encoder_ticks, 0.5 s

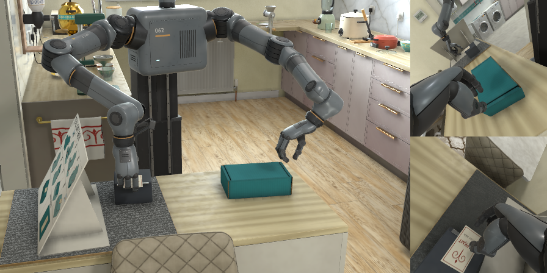R joints 49 74 -70 98 76 -64 56, 528 -340 983, -50 17 -85, 80 -27 -53, 21, tips 17 20 123, 26 72 125, 6 44 75, -13 40 67. L joints 66 37 -65 43 120 -83 -95, 630 185 1011, -5 -5 -100, 29 96 -6, 23, tips 17 -27 123, 25 -66 124, 6 -67 124, -14 -67 121. Torso joints 829. Base. Camera 1988 -836 1686, -84 43 -34, 46 89 0
2601,2889,1246,3165,2911,1320,2689,21,17,20,123,26,72,125,6,44,75,-13,40,67,2802,2464,1311,2539,3415,1109,965,23,17,-27,123,25,-66,124,6,-67,124,-14,-67,121,829,0,0,2048

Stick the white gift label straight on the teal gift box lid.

2600,2854,1241,3117,2937,1304,2660,21,17,21,123,26,72,125,6,44,76,-13,40,68,2802,2466,1311,2543,3415,1110,967,23,17,-27,123,25,-66,124,6,-67,124,-15,-67,121,829,0,0,2048
